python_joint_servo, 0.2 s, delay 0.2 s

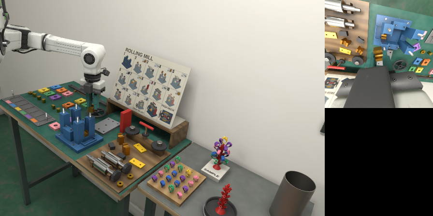R joints -64 80 97 114 -77 -87 101, 711 40 198, 1 0 -100, -47 88 -1, 23. Torso joints 565. Base. Camera 179 -851 741, 66 59 -46, 71 -70 12
arm.servo_j([-1.119, 1.393, 1.700, 1.986, -1.352, -1.520, 1.770])
arm.gripper.move(0.023)
torso.move(0.565)
base.move(0.000, 0.000, 0.000)

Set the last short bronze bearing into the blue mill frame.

arm.servo_j([-1.388, 1.434, 1.713, 2.032, -1.387, -1.505, 2.245])
arm.gripper.move(0.000)
